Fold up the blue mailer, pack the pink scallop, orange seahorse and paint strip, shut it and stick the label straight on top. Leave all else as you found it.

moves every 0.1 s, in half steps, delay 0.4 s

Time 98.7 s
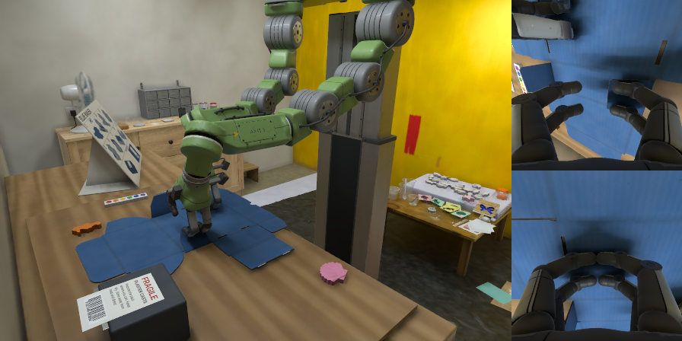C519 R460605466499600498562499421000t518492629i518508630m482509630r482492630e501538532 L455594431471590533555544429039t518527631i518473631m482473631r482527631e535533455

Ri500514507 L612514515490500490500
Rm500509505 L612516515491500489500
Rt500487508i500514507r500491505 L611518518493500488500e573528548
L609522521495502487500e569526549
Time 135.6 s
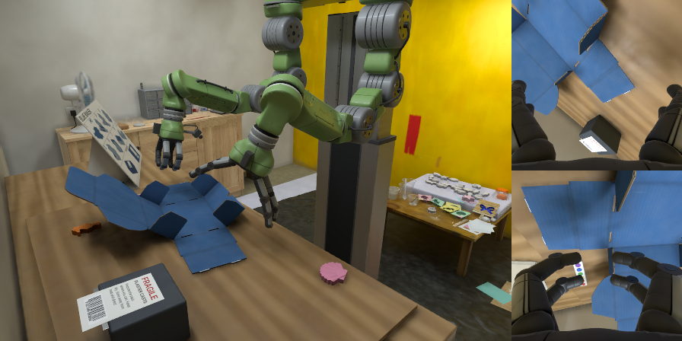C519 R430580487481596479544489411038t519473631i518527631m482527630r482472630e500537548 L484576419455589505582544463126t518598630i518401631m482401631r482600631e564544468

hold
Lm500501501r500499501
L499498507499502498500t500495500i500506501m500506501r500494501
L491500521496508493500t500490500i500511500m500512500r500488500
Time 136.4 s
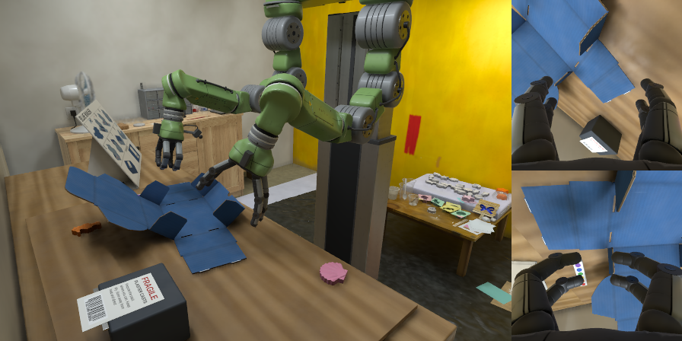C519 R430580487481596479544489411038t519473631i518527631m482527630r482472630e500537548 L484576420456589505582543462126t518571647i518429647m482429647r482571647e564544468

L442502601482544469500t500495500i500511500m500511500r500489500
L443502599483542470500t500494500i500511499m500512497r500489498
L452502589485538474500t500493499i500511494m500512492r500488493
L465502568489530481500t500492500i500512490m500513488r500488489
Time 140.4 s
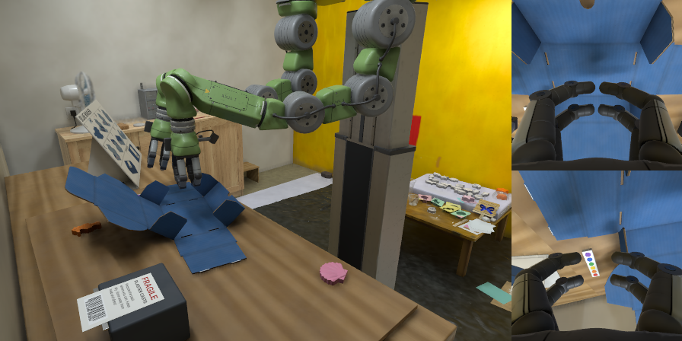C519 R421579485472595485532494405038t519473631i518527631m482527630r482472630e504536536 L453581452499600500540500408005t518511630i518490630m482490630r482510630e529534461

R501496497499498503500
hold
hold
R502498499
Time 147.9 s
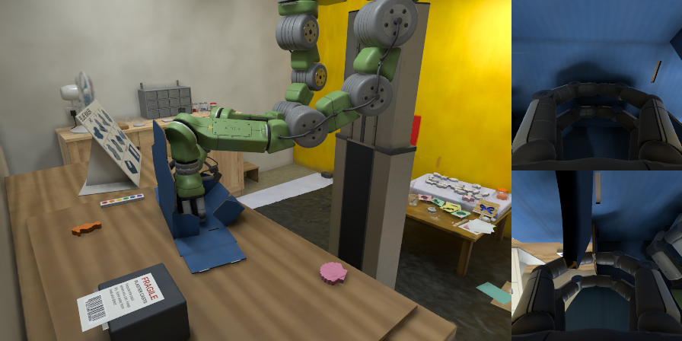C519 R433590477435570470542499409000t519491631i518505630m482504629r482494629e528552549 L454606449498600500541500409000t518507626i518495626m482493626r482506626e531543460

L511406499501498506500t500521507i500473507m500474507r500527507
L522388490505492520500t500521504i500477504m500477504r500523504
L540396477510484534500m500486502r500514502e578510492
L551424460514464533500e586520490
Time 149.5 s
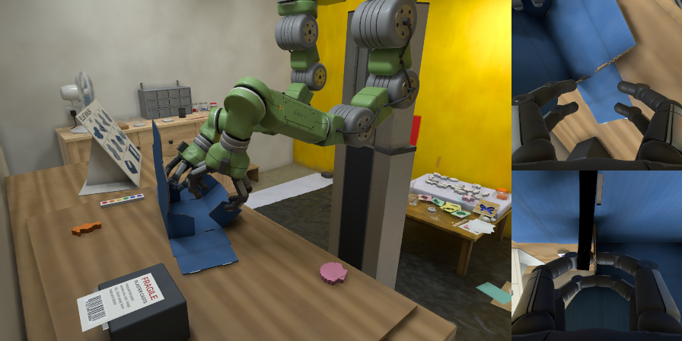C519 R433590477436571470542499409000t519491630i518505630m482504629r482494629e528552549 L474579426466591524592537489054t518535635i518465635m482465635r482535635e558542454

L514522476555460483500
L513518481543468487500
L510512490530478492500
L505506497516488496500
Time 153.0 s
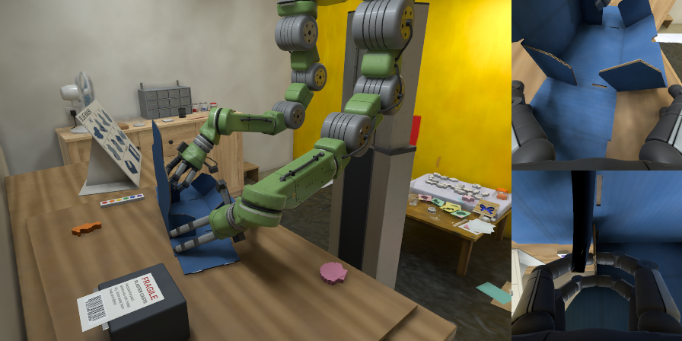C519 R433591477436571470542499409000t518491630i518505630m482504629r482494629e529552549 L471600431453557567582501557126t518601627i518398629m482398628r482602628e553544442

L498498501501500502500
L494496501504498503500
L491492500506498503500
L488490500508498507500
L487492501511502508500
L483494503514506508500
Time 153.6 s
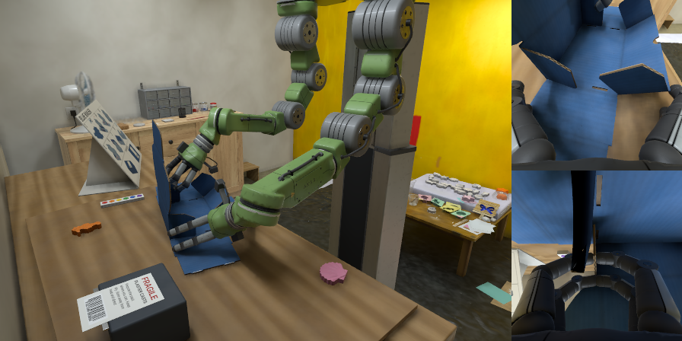C519 R433591477436571470542499409000t518491630i518505630m482504629r482494629e529552549 L470600431452557567582501557126t518601627i518398629m482398628r482602628e553544442

L478496510513514507500
L478500522510522506500
L480500530506526503500
L483502530505526502500
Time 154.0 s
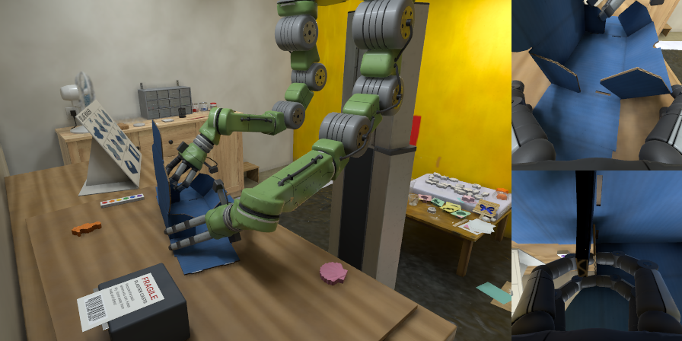C519 R433591477436571470542499409000t518491630i518505630m482504629r482494629e529552549 L468599431450551570582501558126t518601627i518398629m482398628r482602628e551544440

L486500524503518501500
hold
L499500507500502500500
hold
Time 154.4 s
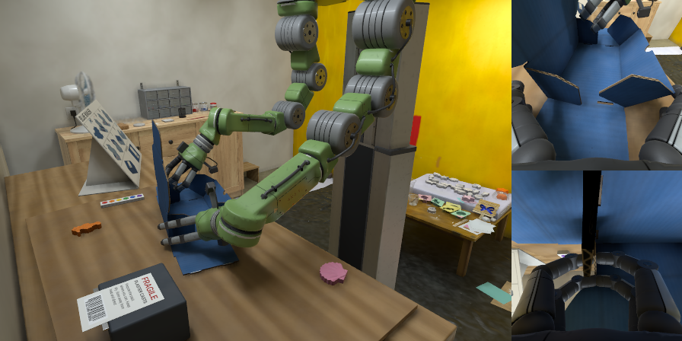C519 R433591477436571470541499409000t518491630i518505630m482504629r482494629e529552549 L464598435459543580589500546126t518601627i518398629m482398628r482602628e542541433

hold
hold
L497500504m500507504r500493504
L495500503m500513508r500487508
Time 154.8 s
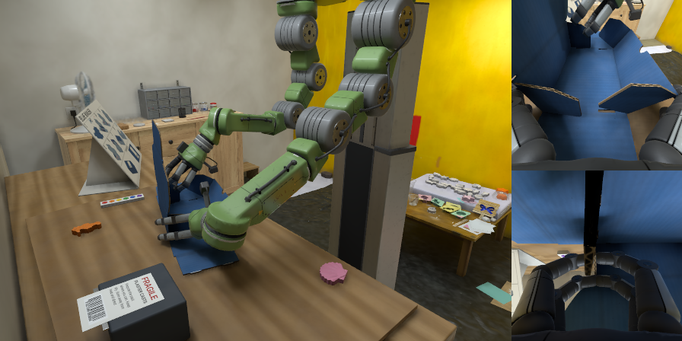C519 R433591477436571470541499409000t518491630i518505630m482504629r482494629e529552549 L463598437466541584593500538126t518601627i518397628m482398628r482602628e537539431

L495500503m500513508r500487508
L495500503m500512508r500488508
Re500500500 L495500503m500499499r500489508e499510503
Re500498500 L493500504r500488508e497512504
L490500503r500488507
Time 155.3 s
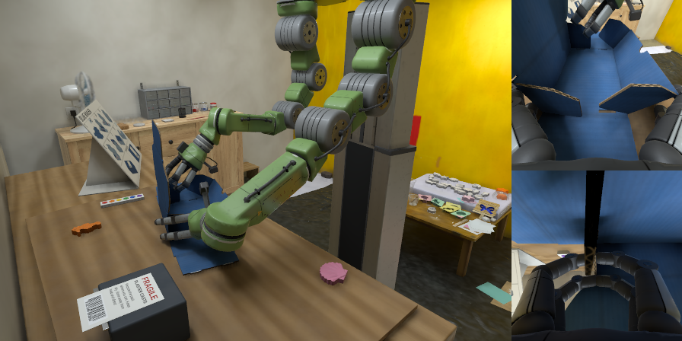C519 R433591477436571470541499409000t518491630i518505630m482504629r482494629e529552549 L463598437466541584593500537126t518601627i518397628m482406634r482594634e536539431

L488498502r500487505
L488498502t500496503i500506505m500509505r500495502
L489498501t500492506i500513509m500517509r500488503
L489498501t500493505i500509507m500513507r500493502
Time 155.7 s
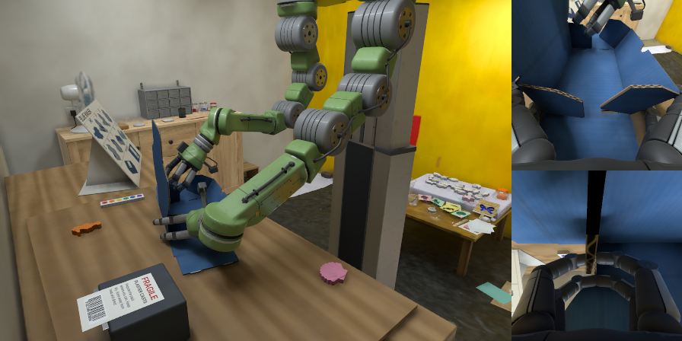C519 R433591477436571470541499409000t518491630i518505630m482504629r482494629e529552549 L461598437466541584593500537126t518601627i518397628m482408635r482581643e536540430

Lt500496503i500503502m500503502r500497501
L494500506m500502501r500495502
Ri499475480m500477482r500522483 L494500506i500501500m500503501r500492503
Ri499475480 L493498504497500499500t500493505i500508504m500508504r500487505
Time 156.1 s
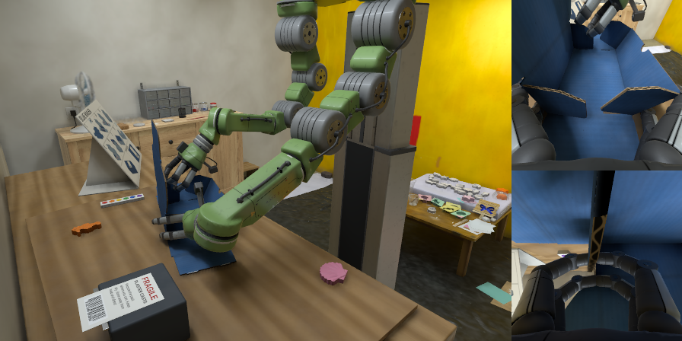C519 R433591477436571470541499409000t518491630i518505630m482504629r482494629e529552549 L460598437467541585593500537126t518598629i518405634m482415639r482574645e534539429

Ri499475480 L496498505m500507504
Rt501517488i499475480 Lm500507504r500486505
Ri498476480 Li500505503m500509504r500483505
Ri498476480 Lt501496503i500506504m500511505r500482506
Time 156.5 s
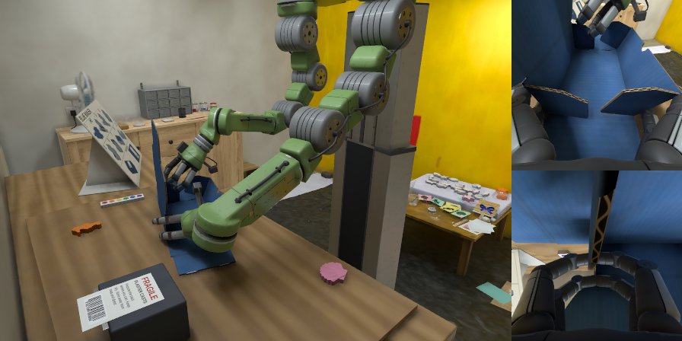C519 R433591477436571470541499409000t518491630i518505630m482504629r482494629e529552549 L459598437467541585593500537126t518598629i518407635m482417639r482575645e533539429

Ri498476480 Li500508505m500513506r500480506
Ri498476480 Li500509505m500514506r500479506
Rt500513491i499480485m500482487r500518487 Lt500497501i500510505m500515506r500477506
R501508502500502500500t500505498i499493496m500493497r500507497 Lt500498501i500511505m500516506r500475506
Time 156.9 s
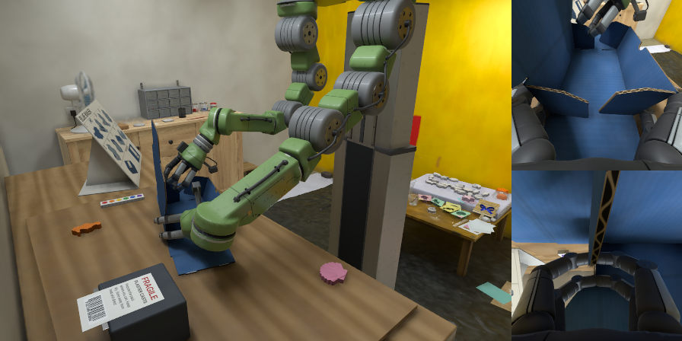C519 R433591477436571470541499409000t519491630i518505631m482504629r482494629e529552549 L459598436467542585593499536126t518593633i518411637m482418640r482573646e533538429

R499504503500504500500t500499500i500500501m500500501r500500501 Lt500494503m500517506r500480505
R499502503500504500500i500501500m500501500r500499500
R497500502500504500500t500498500i500502500m500502499r500499499 Lr500481505
R495496503500504500500t500498500i500503500m500502499r500498499 Lt500498501
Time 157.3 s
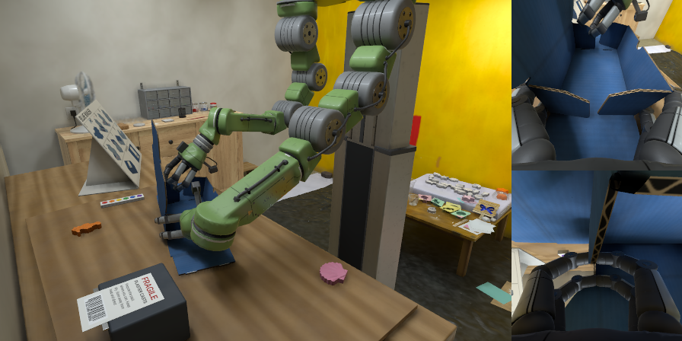C519 R433591477436571470541500409000t519491630i518505630m482504629r482494630e529552549 L459598436467542584593499537126t519589635i518414639m482420642r482572646e533538429

R497492504500504500500t500494500i500508500m500506499r500495499
R507480508501502497500t500488500i500514500m500513500r500489500
R519468513502502492500t500485501i500518500m500518501r500484501
R525456525505500484500t500489500i500515500m500516501r500485501
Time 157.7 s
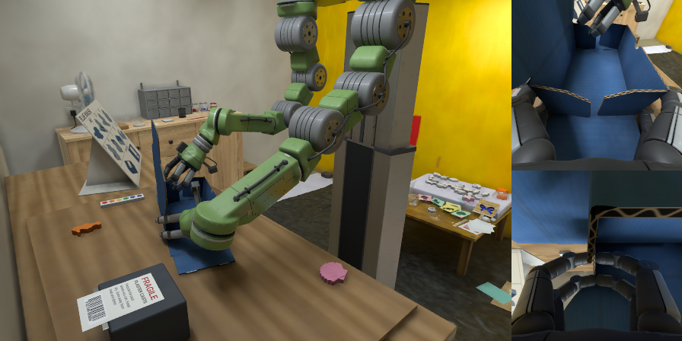C519 R432591477435571473539500408001t519488631i518506631m482506630r482492630e528552549 L458597437467542584593499537126t519584638i518417640m482421642r482571646e533538429

R525454536508500473500t500495500e487482493 Le500500500
R509474561510498453500
R491498581511498439500
R473520595513496433500 L501502502
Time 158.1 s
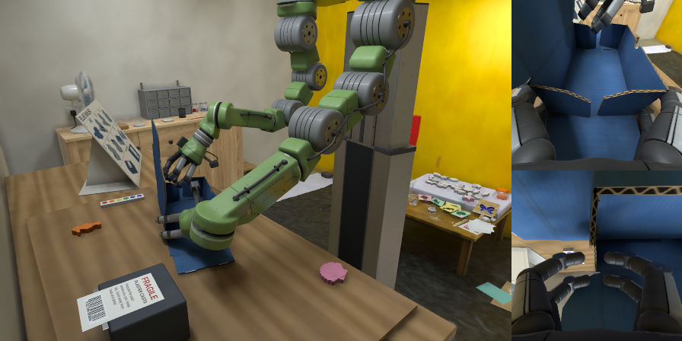C519 R434586479437574474537499407029t519475631i518521631m482520630r482480631e528550549 L458597437467542584593499537126t519583638i518417640m482421642r482571646e533538429

R465536600513494438500
R458548597512494447500
R457554586510496460500
R466544565508498473500
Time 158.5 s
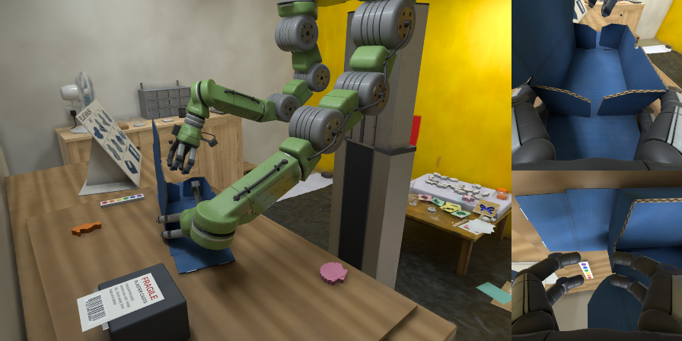C519 R436583492466591479537493407039t519472631i518527631m482527631r482473631e523545547 L458597437467542584593499537126t519583638i518417640m482421642r482572646e533538429

R477530545506498483500
R490514524504500491500
hold
hold
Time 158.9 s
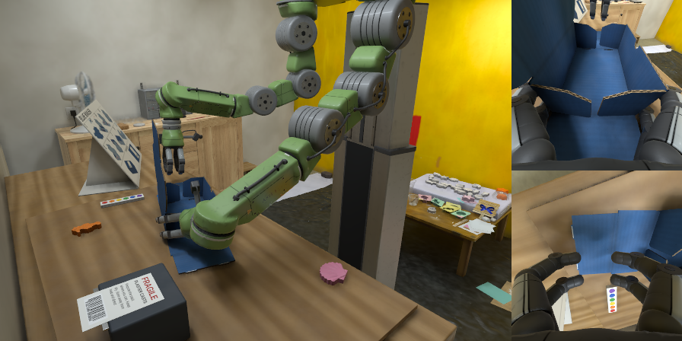C519 R429594511499599485537486408039t519472631i518527631m482527631r482473631e504538545 L458598437467542584593499537126t519583638i518418641m482422643r482572646e533538429

hold
Li500506503
hold
R503498501
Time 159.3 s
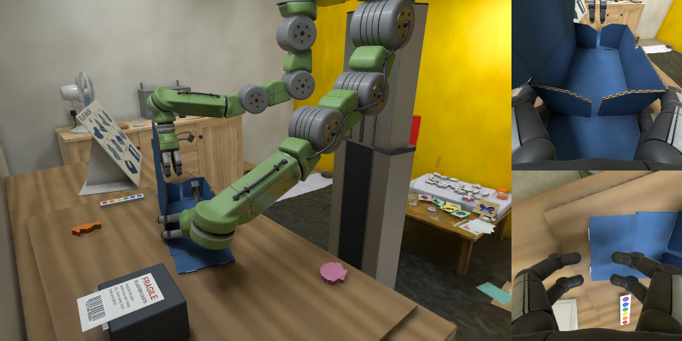C519 R427596515506599487537486408039t519472631i518527631m482527631r482473631e497536545 L458598437467542584593499537126t519583638i518418641m482422643r482572646e533538429

hold
hold
hold
hold
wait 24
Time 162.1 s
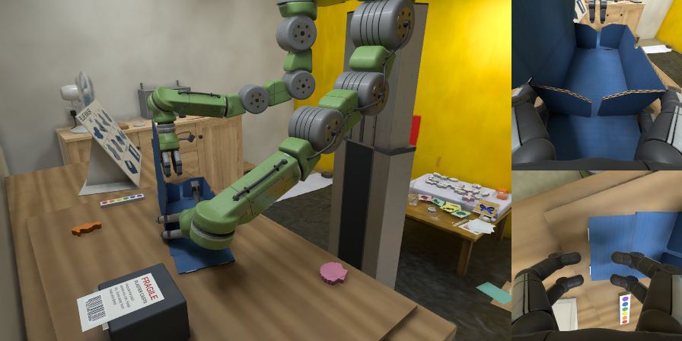C519 R427596515505599487537486408039t519472631i518527631m482527631r482473631e498536545 L458597437467542584593499537126t519583638i518418641m482422643r482572646e533538429

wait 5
R504512503
R505526502
R505538502
R506542499
R508530491
R511514482
R512502480
R510500481
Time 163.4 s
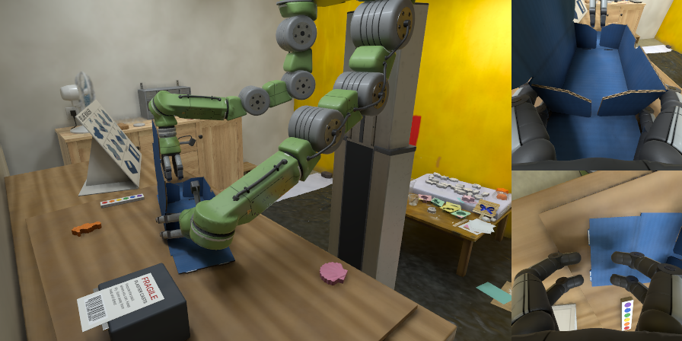C519 R427601515506599487537486408039t519472631i518527631m482527631r482473631e498538545 L458597437467542584593499537126t519583638i518418641m482422643r482572646e533538429

R507494487495502498500t499500500
R507486492488500495500
R505480493479500491500r500505499
R505474493473500488500t500502499
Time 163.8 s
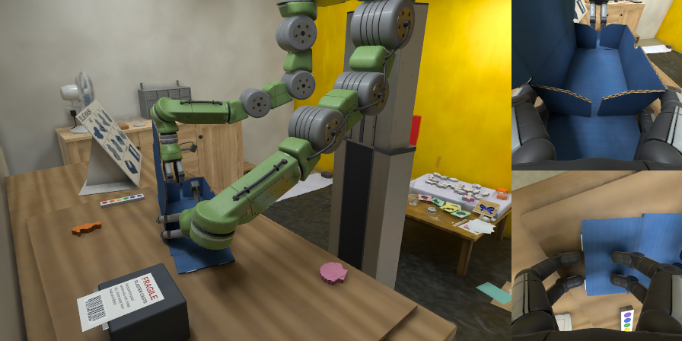C519 R429605512505599487537486408038t519472631i518527631m482527631r482473631e499540544 L458597437467542584593499537126t519583638i518418641m482422643r482572646e533538429

R505468493464500486500t500503499r500508498
R505464493459500484500i500492497m500492497
R506462490458498482500t500509496i500484493m500484493r500518494
R508460486462498485500t500511495i500480490m500480490r500525490
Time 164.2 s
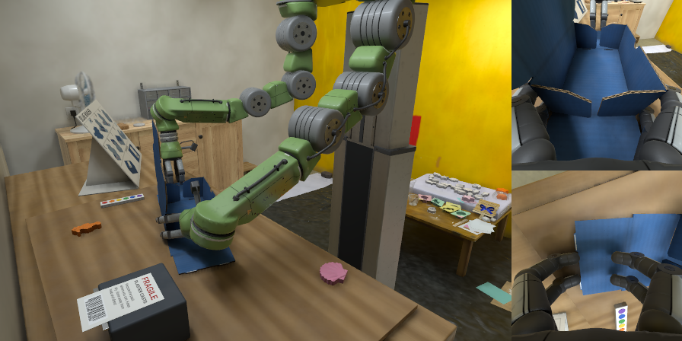C519 R430602510508598480535479409041t518470632i518527631m482527631r482468632e499539545 L458597437467542584593499537126t519583638i518418641m482422643r482572646e533538429

R511456475470498487500t500499500i500507502m500507502r500506499
R518458462479498491500t500494503i500514506m500514506r500500502
R524466445492498498500t500490505r500493504
R528478436503500501500t501493504r500496502
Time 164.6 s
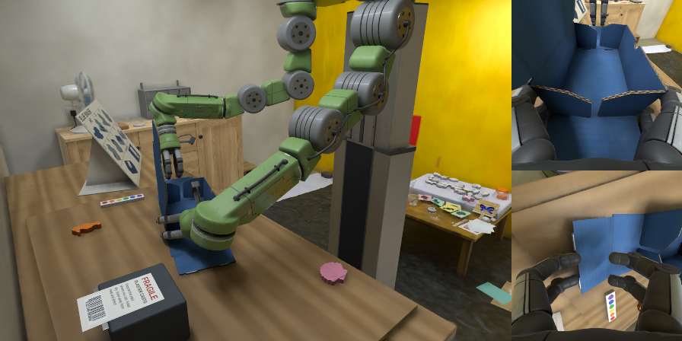C519 R430595509517588456532453417031t518474630i518520628m482520628r482468631e496536549 L459597436467542584593499537126t519583638i518418641m482422643r482572646e533538429

R527492439505500502500t501493505r500498502
R521502456505500502500
R508502493t500493505r500499501
R490496531t500499501r500501500
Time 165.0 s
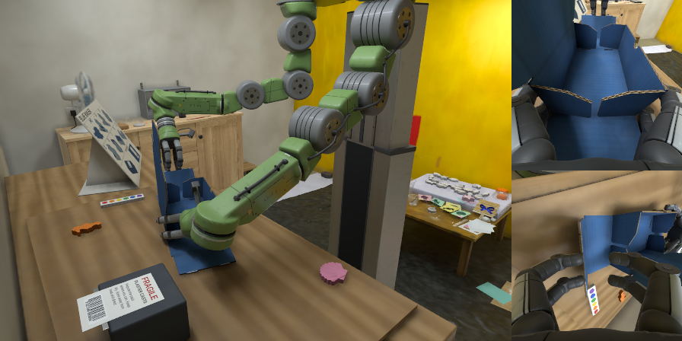C519 R433587502521580445529441425034t518475628i518525630m482525630r482474630e495533549 L458597436466542584593499537126t519583638i518418641m482422643r482572646e533538429

R475500569500500500500t499503499
R467514588503500501500t500504498
R468540582506498503500
R478564558506498503500r500501499
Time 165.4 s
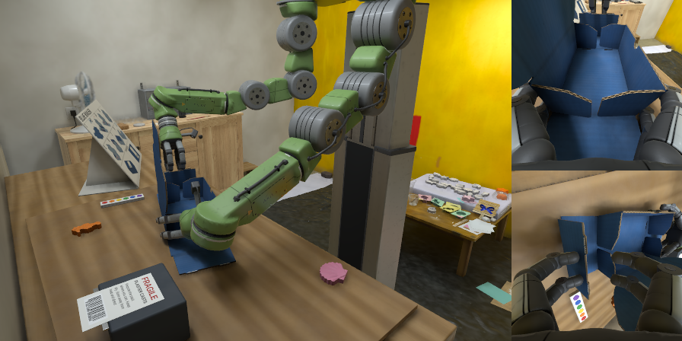C519 R436586494520583448530445422042t519469633i518527631m482527631r482471631e498533546 L458598436467542584593499537126t519583638i518418641m482423643r482572646e533538429

R495564516506500503500
R512550477506500503500
R523526448504500503500 Lm500514505
R527504439
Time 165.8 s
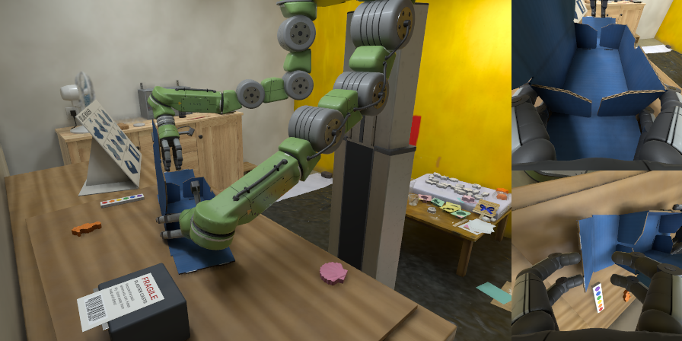C519 R430589509520584450530446422039t519472631i518528631m482527631r482472631e494533551 L458597437467542584593499537126t519583638i518418641m482423643r482572646e533538429

R524480445495502498500
R518462455491500496500
R516446463491500496500
R515436466
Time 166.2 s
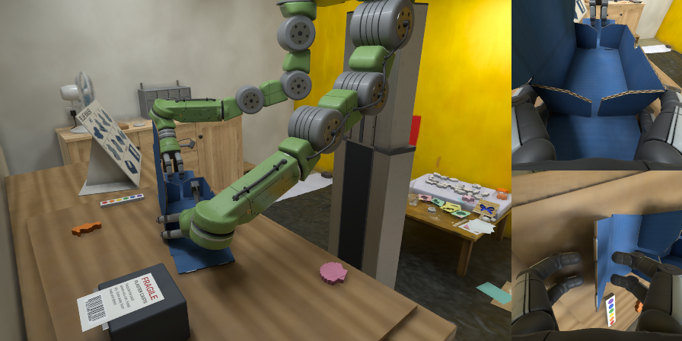C519 R431600507519586453532449420039t519472631i518528631m482527631r482473631e495538549 L458597437467542584593499537126t519583638i518418641m482423643r482572646e533538429

R516444468497500499500
R514460472t499501499
R504484495497500499500
R494504522496500497500
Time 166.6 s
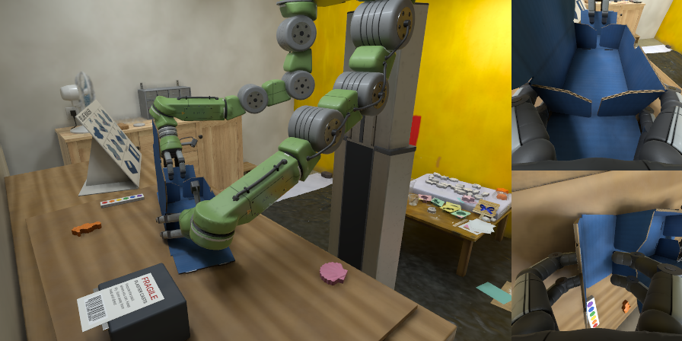C519 R435593497520584449530445422039t519472631i518528631m482527631r482472631e497536547 L458598437467542584593499537126t519583638i518418641m482423643r482572646e533538429

R479516556494500497500t500501500
R469518579492500498500
R464500591493500499500
R466484590
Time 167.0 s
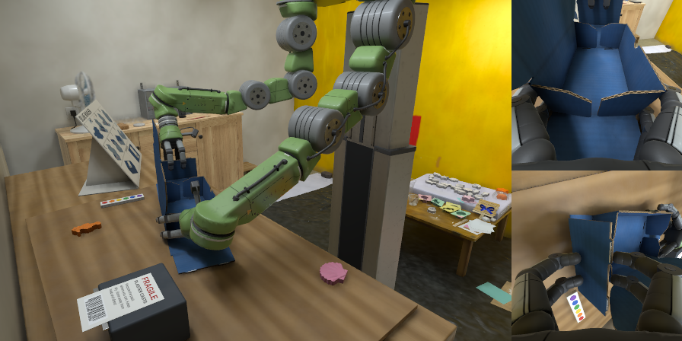C519 R437585492520583448530444423039t518472630i518528631m482527631r482472631e499533546 L458597437467542584593499537126t519583638i518418641m482423643r482572646e533538429

R468500582505500502500
R476534567514500504500t500499500
R488548536514498504500
R497540511509500504500
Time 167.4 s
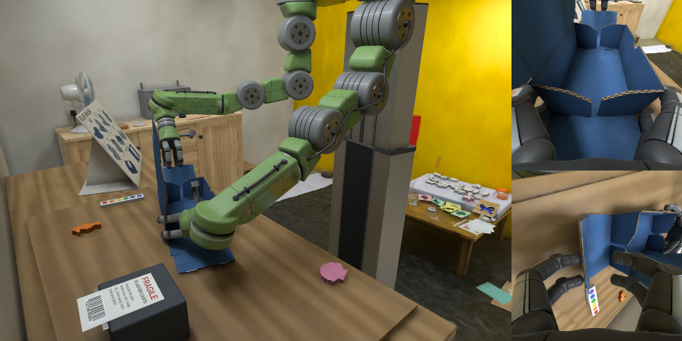C519 R431587506522580444529440425038t518473630i518528631m482527631r482472631e494533551 L458598437467542584593499537126t519583638i518418641m482423643r482572646e533538429

R503524501506500503500
hold
hold
hold
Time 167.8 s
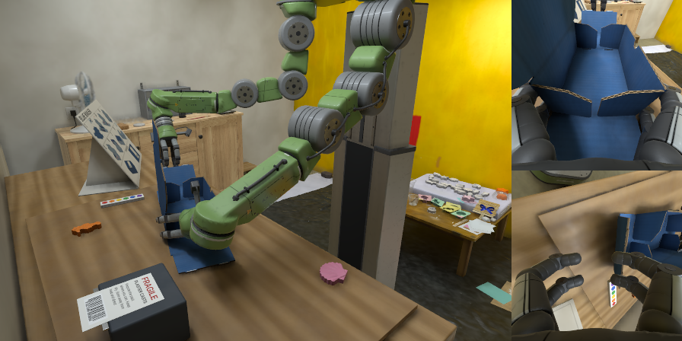C519 R426591519521583448530444422039t518472630i518528631m482527631r482473631e490533554 L458597437467542584593499537126t519583638i518418641m482423643r482572646e533538429

R502498499
hold
hold
hold
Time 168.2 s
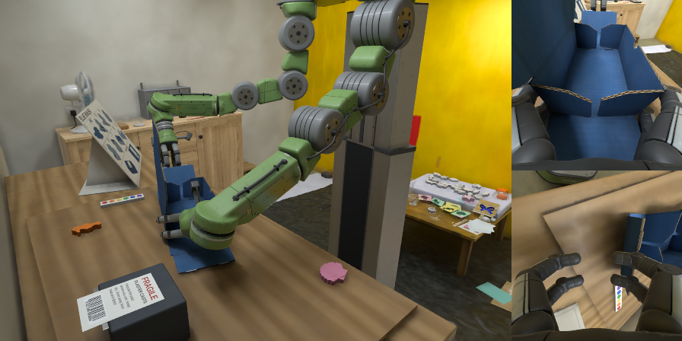C519 R426595520520585451531447421039t518472630i518528631m482527631r482473631e491534554 L458597437467542584593499537126t519583638i518418641m482423643r482572646e533538429

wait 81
R509506488495502498500
R516512475486502496500
R524510457479502491500
R526500444474502490500
R528490436468502488500
R528484436467500486500
R528486436473500488500
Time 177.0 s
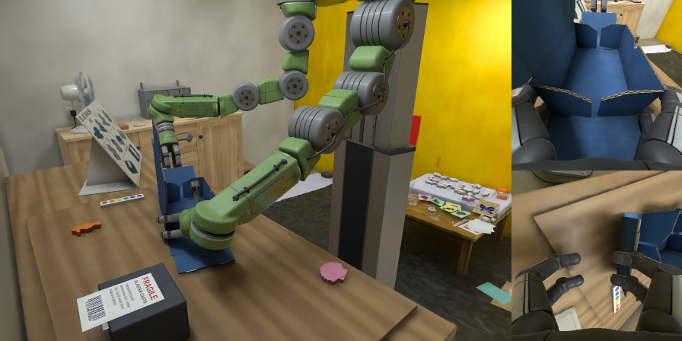C519 R427596517520582447529443423039t518472630i518528631m482527631r482473631e492535554 L458597437467542584593499537126t519583638i518418641m482423643r482572646e533538429

R527490434480500493500
R526480437484500495500
R525466442488500495500
R523458443
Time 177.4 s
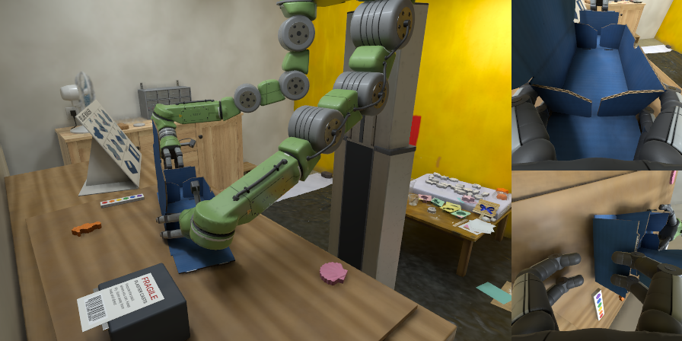C519 R432594504526568431524427436039t518472630i518528631m482528631r482473631e492537553 L458597437467542584593499537126t519583638i518418641m482423643r482572646e533538429

R525464442500500500500t500500501
R523480448506500503500m500499500
R519496457509500504500t500499503
R511500475
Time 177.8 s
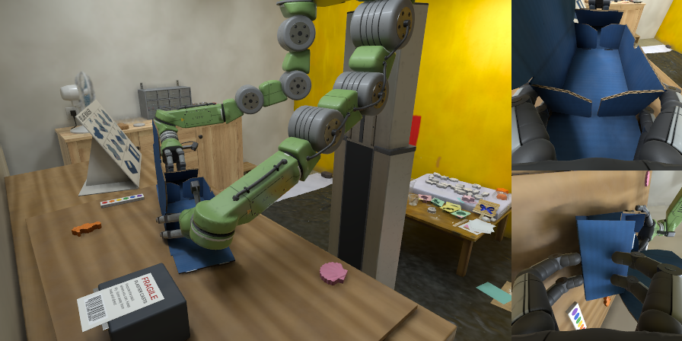C519 R437589491529558424520419446039t518472630i518528631m482528630r482472630e494537550 L458597437467542584593499537126t519583638i518418641m482423643r482572646e533538429

R506500490t501500501
hold
hold
hold
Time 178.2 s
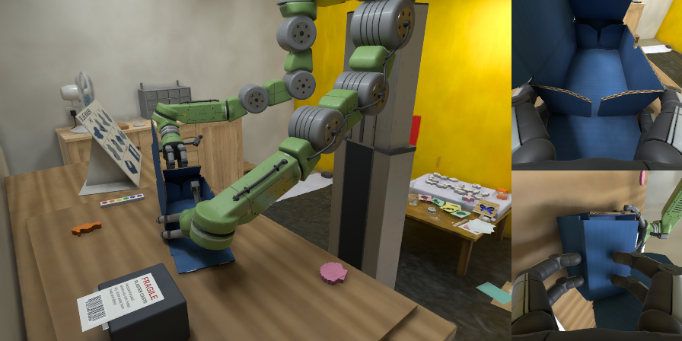C519 R441585481528561426521421443039t518472630i518528631m482528631r482473630e498536547 L458597437467542584593499537126t519583638i518418641m482423643r482572646e533538429

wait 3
Rt500501500
hold
Rt499501500
hold
hold
Rm500501501r500500501
Rt500502500
hold
hold
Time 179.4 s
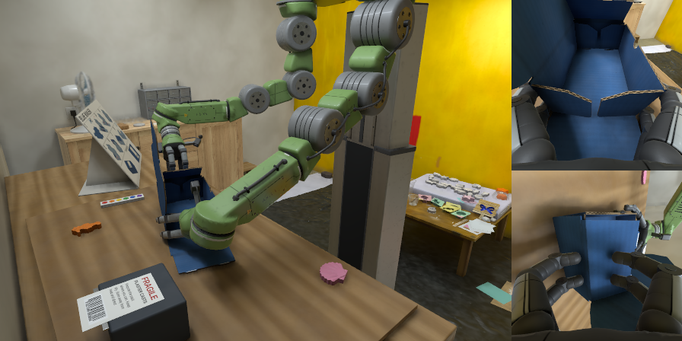C519 R442585480528561426521421442039t518472631i518528631m482527630r482472630e499537546 L458597437467542584593499537126t519583638i518418641m482423643r482572646e533538429

Rr500501500
hold
hold
Rm500500499
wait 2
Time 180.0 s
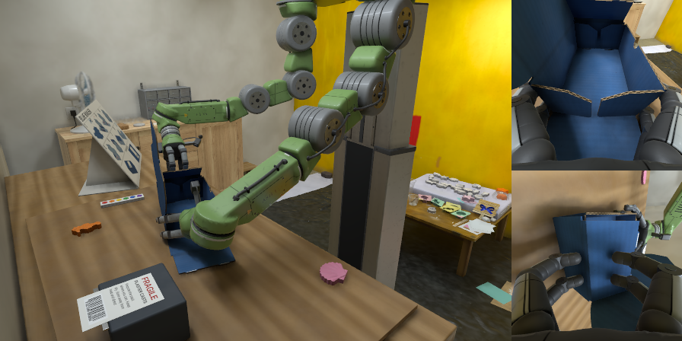C519 R442585480528561426521421442039t518472631i518528631m482528631r482472631e498537546 L458597437467542584593499537126t519583638i518418641m482423643r482572646e533538429

hold
hold
Rm500500501
Rt501502500i500499500
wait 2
Rt500501500r500501499
hold
